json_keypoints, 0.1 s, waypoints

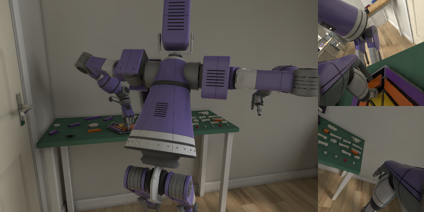R 360 -406 161, 0 0 -100, 98 17 0, 72, tips 15 -12 123, 15 106 124, 6 44 74, -10 40 66. L 239 315 25, 0 0 -100, 72 70 0, 11, tips 15 -29 124, 15 -65 126, 7 -44 63, -10 -43 56. Base. Camera -866 -209 469, 93 27 -25, 28 -96 1
{"right": {"points": [359.9, -405.7, 280.9, 314.9, -413.8, 160.9, 405.3, -397.7, 161.0], "thumb": [15.1, -12.3, 123.0], "index": [15.3, 105.6, 123.7], "middle": [6.0, 43.5, 74.2], "ring": [-10.0, 40.0, 65.8]}, "left": {"points": [238.9, 315.5, 144.9, 250.2, 325.9, 24.9, 228.0, 304.2, 24.9], "thumb": [15.4, -28.9, 123.7], "index": [15.0, -65.5, 125.8], "middle": [6.6, -44.5, 63.4], "ring": [-9.8, -42.6, 56.1]}, "base": [0.0, 0.0, 0.000]}

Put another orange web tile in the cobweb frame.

{"right": {"points": [360.3, -405.3, 281.5, 315.7, -413.3, 161.4, 405.3, -397.4, 161.6], "thumb": [14.9, -12.0, 123.1], "index": [16.3, 105.6, 124.2], "middle": [5.9, 43.3, 74.7], "ring": [-10.0, 40.1, 65.7]}, "left": {"points": [233.3, 310.7, 150.7, 251.0, 326.6, 31.9, 227.2, 303.4, 29.9], "thumb": [14.4, -25.3, 124.7], "index": [15.2, -63.9, 125.6], "middle": [6.6, -44.5, 63.3], "ring": [-9.8, -42.6, 56.0]}, "base": [0.1, -0.2, 0.000]}
